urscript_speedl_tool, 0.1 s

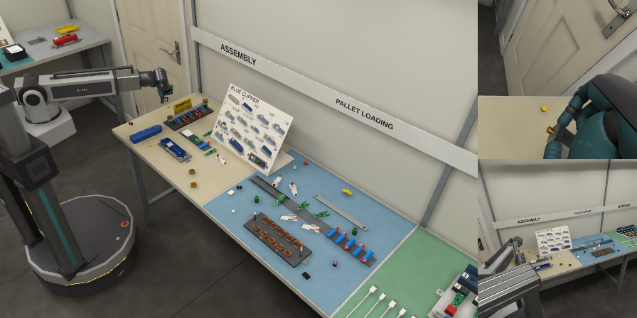R -419 1128 1831, -5 100 0, -2 0 100, 2, tips 18 31 105, 18 63 104, 7 32 70, -8 29 65, -17 31 57. Base. Camera 2065, -1 65 76, 100 1 0

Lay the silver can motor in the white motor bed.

speedl(in_tool([-0.097, -0.232, -0.048, -0.03, 0.11, 0.96]), a=5)
rq_move(255)
set_thumb([-0.004, 0.005, -0.014])
set_index([-0.008, 0.009, 0.004])
set_middle([0.000, 0.000, 0.000])
set_ring([0.000, 0.000, 0.000])
set_little([0.000, 0.000, 0.000])
set_base([0.000, 0.000, 0.00])
